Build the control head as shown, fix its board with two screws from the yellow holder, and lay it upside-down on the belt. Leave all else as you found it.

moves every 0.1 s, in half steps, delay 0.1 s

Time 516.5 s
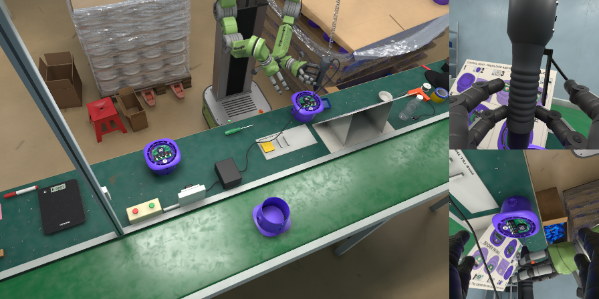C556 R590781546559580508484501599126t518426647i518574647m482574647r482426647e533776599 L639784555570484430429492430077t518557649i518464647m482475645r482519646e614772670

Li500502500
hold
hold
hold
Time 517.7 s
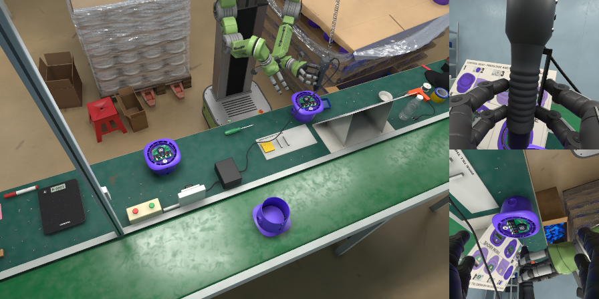C556 R590781546559580508484501599126t518426647i518574647m482574647r482426647e533776599 L639784555570484430429492430038t518529649i518475647m482475645r482518646e614772670

Lt500473494i500515498
Lt500476494i500516497r500453467
hold
hold
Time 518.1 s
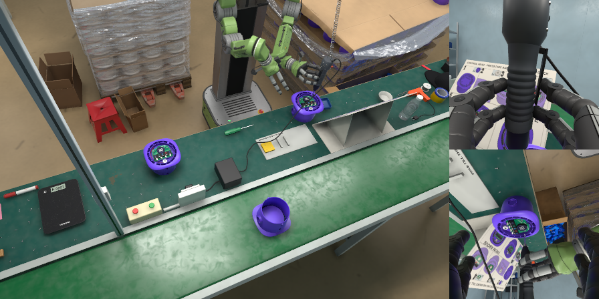C556 R590781546559580508484501599126t518426647i518574647m482574647r482426647e533776599 L639784555570483430429492431036t519525651i518473649m482472646r482516646e614772670

hold
hold
hold
hold
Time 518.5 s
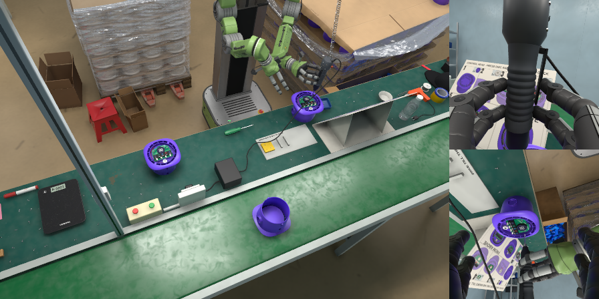C556 R590781546559580508484501599126t518426647i518574647m482574647r482426647e533776599 L639784555570483430428492431036t519525651i518473649m482472646r482516646e614772670

hold
hold
hold
hold
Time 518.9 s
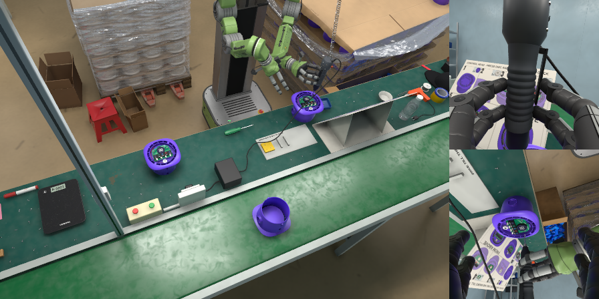C556 R590781546559580508484501599126t518426647i518574647m482574647r482426647e533776599 L639784555570483430428492431036t519525651i518473649m482472646r482516646e614772670

hold
hold
hold
hold
